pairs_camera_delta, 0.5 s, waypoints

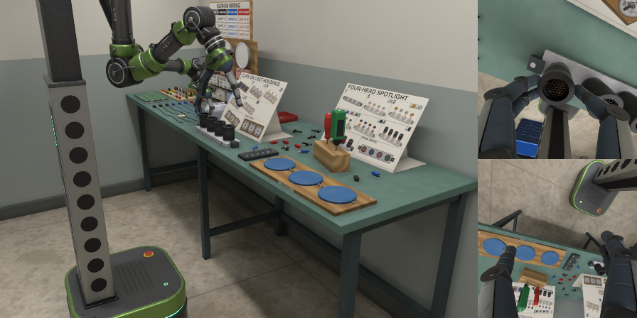R -59 -191 1268, -1 88 47, -82 -28 51, 126, tips 0 -75 146, 12 74 147, -12 74 147. L -172 -225 2069, -1 93 37, 73 26 -63, 47, tips 0 32 145, 12 -33 146, -12 -32 146. Base. Camera 1380, -2 -94 -34

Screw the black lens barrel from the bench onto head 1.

R: position x=+0 y=+0 z=+0 thumb thumb_x=+0 thumb_y=+0 thumb_z=+0 index index_x=+0 index_y=+0 index_z=+0 middle middle_x=+0 middle_y=+0 middle_z=+0 | L: position x=+0 y=+1 z=-1 rotation rx=-0.3 ry=+23.6 rz=+8.6 grip=-15 thumb thumb_x=+0 thumb_y=-14 thumb_z=-3 index index_x=+0 index_y=+13 index_z=-2 middle middle_x=+0 middle_y=+11 middle_z=-2 | base forward=+0 left=+0 turn_left=+0.0
